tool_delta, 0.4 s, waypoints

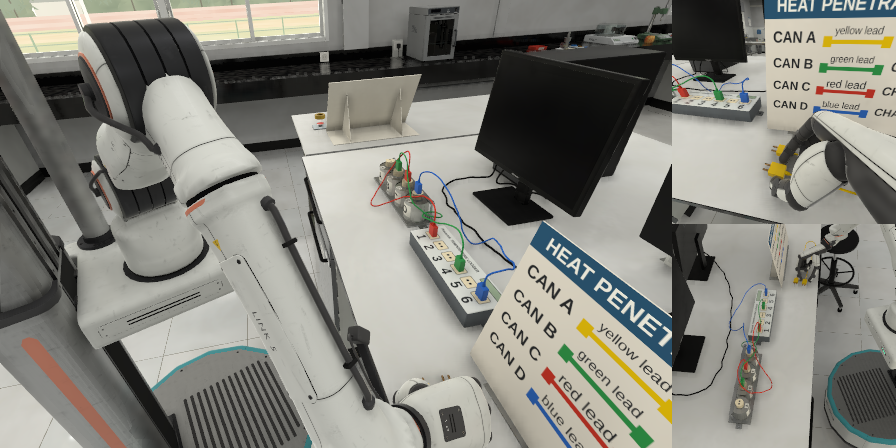R 126 567 319, -5 83 55, 100 0 9, 13, tips 22 42 176, 23 90 177, 9 62 104, -14 58 92, -30 56 83. Camera 590, -2 56 83, 100 4 0

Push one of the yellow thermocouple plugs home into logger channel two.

R493500510500500500501t500500500i499501501m500500501r500499501l501500501
